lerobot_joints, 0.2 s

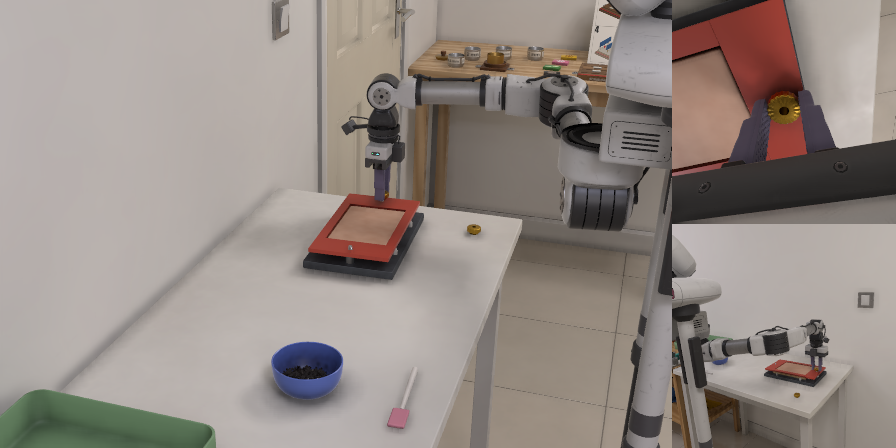R joints 80 99 -93 88 99 -87 7, 699 -334 68, 0 -1 -100, 1 -100 1, 28. Torso joints 566. Base. Camera 182 1476 825, 30 -86 -41, -95 -33 0
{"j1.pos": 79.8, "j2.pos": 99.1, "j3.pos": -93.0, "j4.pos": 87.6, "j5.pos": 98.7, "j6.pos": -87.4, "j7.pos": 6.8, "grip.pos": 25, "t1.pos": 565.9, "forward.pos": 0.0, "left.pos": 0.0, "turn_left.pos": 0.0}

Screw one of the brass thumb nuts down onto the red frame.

{"j1.pos": 79.7, "j2.pos": 100.3, "j3.pos": -94.7, "j4.pos": 88.1, "j5.pos": 100.0, "j6.pos": -85.9, "j7.pos": 37.5, "grip.pos": 0, "t1.pos": 565.8, "forward.pos": -0.2, "left.pos": -0.1, "turn_left.pos": 0.0}
